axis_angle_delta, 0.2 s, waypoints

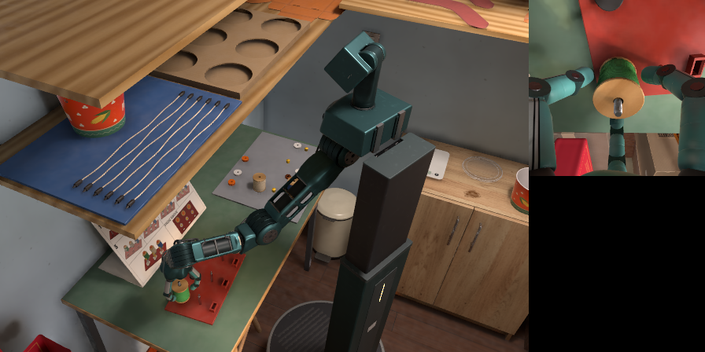R 240 523 951, 0 0 -100, -100 9 0, 62, tips 0 -38 152, 34 20 152, -34 20 152. Base. Camera -610 916 2223, 56 -50 -66, -66 -75 1

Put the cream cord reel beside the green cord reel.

position: 0.1 -0.1 2.4; gripper: 7.3; thumb: 0.0 -0.8 0.0; index: 0.7 0.4 0.0; middle: -0.6 0.4 0.0
base: 0.0 0.0 0.0
